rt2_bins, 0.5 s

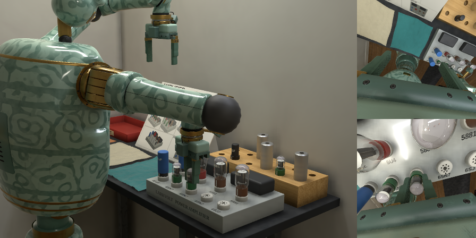R 326 -269 102, 1 0 -100, -8 -100 0, 26. L 443 34 414, 0 0 -100, 14 -99 0, 110. Base. Camera -570 -1339 624, 60 76 -24, 78 -62 0

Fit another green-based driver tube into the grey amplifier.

0 128 128 128 128 127 128 157 128 128 128 128 128 128 0 128 128 128
